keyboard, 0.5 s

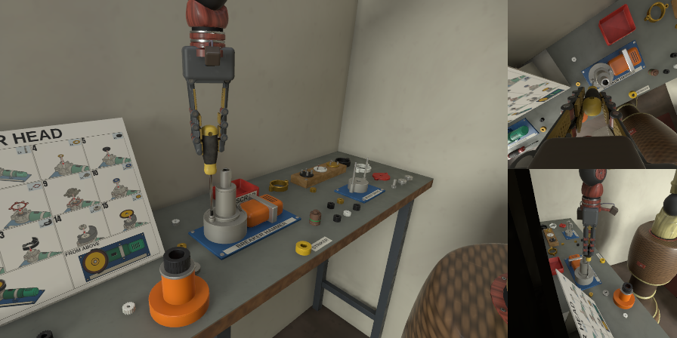R -83 179 612, 0 100 -1, 96 0 26, 31. Camera 411, 1 36 93, 100 -3 0

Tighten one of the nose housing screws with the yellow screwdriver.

> d1 w1 e64 x9
